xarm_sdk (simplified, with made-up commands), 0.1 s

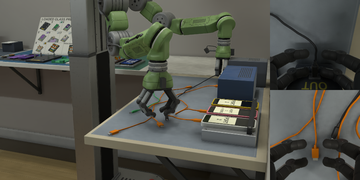R 384 -487 880, 0 0 -100, 77 63 0, 25, tips 18 -21 131, 18 21 131, -18 21 131, -18 -21 131. L 500 135 881, 0 1 -100, -1 100 1, 19, tips 18 18 130, 18 -17 130, -18 -18 130, -18 17 131. Base. Camera 714 -1482 1251, -37 89 -26, 93 38 -2
right.set_servo_cartesian([383.6, -486.5, 879.5, -179.8, 0.0, 129.3])
right.set_gripper_position(172)
right.move_thumb(18.5, -20.7, 130.8)
right.move_index(18.4, 20.7, 130.7)
right.move_middle(-18.4, 21.0, 130.8)
right.move_ring(-18.4, -21.1, 130.8)
left.set_servo_cartesian([500.4, 134.8, 880.6, 179.7, -0.1, -179.6])
left.set_gripper_position(127)
left.move_thumb(18.1, 17.6, 130.4)
left.move_index(18.4, -17.2, 130.3)
left.move_middle(-18.4, -17.6, 130.5)
left.move_ring(-18.4, 17.4, 130.5)
base.move(0.0, 0.0, 0.0)

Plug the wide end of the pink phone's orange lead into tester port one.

right.set_servo_cartesian([382.8, -486.0, 880.3, -179.8, -0.2, 129.3])
right.move_thumb(18.5, -20.2, 130.8)
right.move_index(18.4, 20.4, 130.6)
right.move_middle(-18.4, 20.2, 130.6)
right.move_ring(-18.4, -21.2, 130.7)
left.set_servo_cartesian([486.2, 134.6, 899.9, 179.7, -0.1, -179.6])
left.set_gripper_position(117)
left.move_thumb(18.1, 16.4, 130.3)
left.move_index(18.4, -16.8, 130.1)
left.move_middle(-18.4, -17.4, 130.4)
left.move_ring(-18.4, 17.2, 130.5)
